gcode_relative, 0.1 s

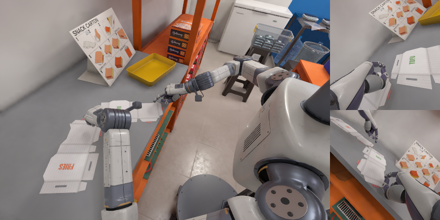R 482 -158 10, 24 9 -97, 90 34 26, 0, tips 33 78 94, 29 110 121, 5 40 64, -10 37 59, -22 37 54. L 638 129 43, 21 -6 -98, -94 27 -21, 0, tips 33 -78 95, 28 -110 121, 6 -41 64, -10 -37 59, -22 -37 54. Base. Camera 282 397 579, 24 -65 -72, -88 -45 11

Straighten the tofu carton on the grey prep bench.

T2 G91 G1 X1.4 Y-4.9 Z-8.3 A0.1 B-0.7 C-0.7 S0.0
